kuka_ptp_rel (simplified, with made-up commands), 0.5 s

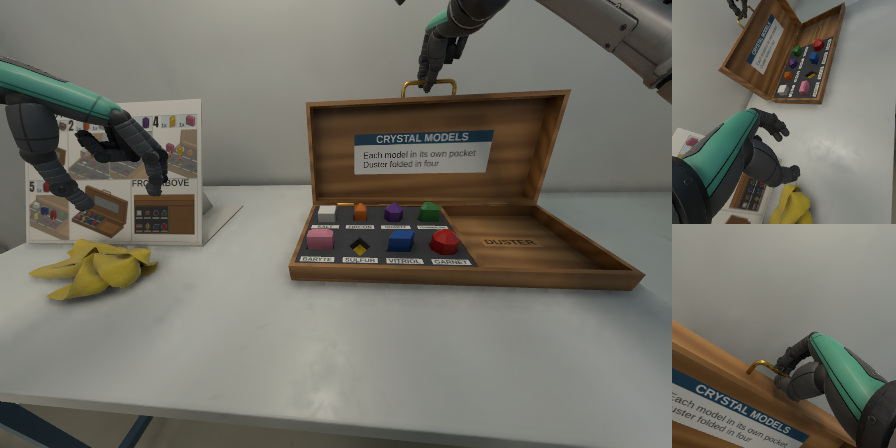R joints 129 15 -58 50 41 -66 30, 841 -123 272, 51 0 -86, 86 1 51, 0, tips 15 38 124, 24 53 125, 7 53 125, -10 40 58, -21 39 53. L joints 143 75 -78 102 114 -90 -10, 519 296 176, -1 2 -100, -70 71 2, 49, tips 16 -15 125, 24 -79 125, 6 -78 126, -10 -41 66, -21 -39 60. Torso joints 44. Base. Head 6 5. Camera 294 10 266, 85 10 -51, 9 -99 -5

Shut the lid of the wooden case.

R: PTP_REL {A1 0.09, A2 0.93, A3 0.14, A4 2.33, A5 -0.16, A6 -1.21, A7 0.83}
R: SET_middle({middle_x 0.3, middle_y 1.4, middle_z 1.5})
R: SET_ring({ring_x -0.8, ring_y 1.6, ring_z -1.8})
R: SET_little({little_x -0.5, little_y 1.3, little_z -1.2})
L: PTP_REL {A1 0.47, A2 0.64, A3 0.39, A4 0.86, A5 0.26, A6 -0.31, A7 0.41}
L: GRIP(49.2)
SET_base({forward -18.9, left 0.1, turn_left -0.01})
